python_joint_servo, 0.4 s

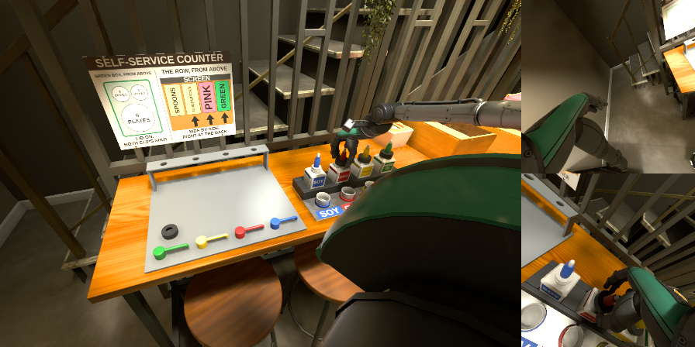R joints 55 110 -78 84 107 -33 -4, 321 -705 118, -1 0 -100, 91 -42 -1, 47, tips 15 16 124, 24 78 126, 6 78 126, -10 41 63, -22 40 57. L joints 22 118 24 99 118 -92 19, 326 375 537, 0 0 -100, -100 0 0, 96, tips 15 12 123, 21 -106 124, 4 -106 125, -13 -107 122, -28 -104 102. Torso joints 399. Base. Head -45 36. Camera 67 -62 523, 57 -57 -59, -71 -71 1
right.servo_j([0.954, 1.915, -1.357, 1.461, 1.860, -0.582, -0.065])
right.gripper.move(0.047)
right.move_thumb(0.015, 0.016, 0.124)
right.move_index(0.024, 0.078, 0.126)
right.move_middle(0.006, 0.078, 0.126)
right.move_ring(-0.010, 0.041, 0.063)
right.move_little(-0.022, 0.040, 0.057)
left.servo_j([0.392, 2.055, 0.424, 1.731, 2.052, -1.612, 0.336])
left.gripper.move(0.096)
left.move_thumb(0.015, 0.012, 0.123)
left.move_index(0.021, -0.106, 0.124)
left.move_middle(0.004, -0.106, 0.125)
left.move_ring(-0.013, -0.107, 0.122)
left.move_little(-0.028, -0.104, 0.102)
torso.move(0.399)
base.move(0.000, 0.000, 0.000)
head.move(-0.785, 0.627)

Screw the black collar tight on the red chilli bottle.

right.servo_j([1.315, 1.742, -1.578, 1.079, 2.318, -0.997, -1.115])
right.gripper.move(0.040)
right.move_thumb(0.015, 0.021, 0.124)
right.move_index(0.024, 0.073, 0.126)
right.move_middle(0.006, 0.073, 0.126)
right.move_ring(-0.010, 0.040, 0.066)
right.move_little(-0.021, 0.039, 0.060)
left.servo_j([0.391, 2.054, 0.423, 1.732, 2.051, -1.610, 0.336])
